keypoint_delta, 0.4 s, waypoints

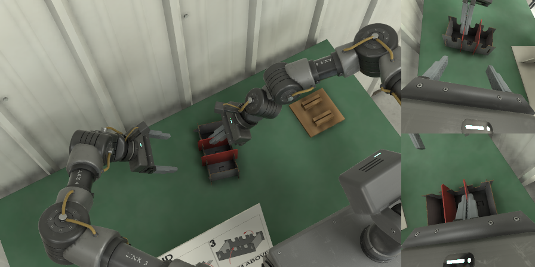R -25 1359 568, -63 77 -14, -22 0 97, 1. L -149 1322 514, 73 67 16, 21 0 -98, 90. Camera 1423, -4 92 40, 100 5 0

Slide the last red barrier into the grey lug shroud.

R500503501506500476496500521 L500500500
